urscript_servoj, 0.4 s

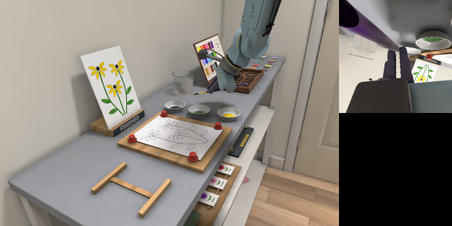R joints -26 47 -46 124 114 45 15, 590 -62 68, 61 1 -79, -47 81 -35, 7. Torso joints 503. Camera 304 664 355, 48 -76 -44, -86 -51 -5
servoj([-0.4473, 0.8245, -0.7976, 2.1593, 1.9864, 0.7792, 0.2589])
rq_move(230)
set_torso([0.503])

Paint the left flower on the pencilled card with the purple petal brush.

servoj([-0.4994, 0.7625, -0.8293, 2.1182, 1.6543, 0.6521, 0.0553])
rq_move(255)
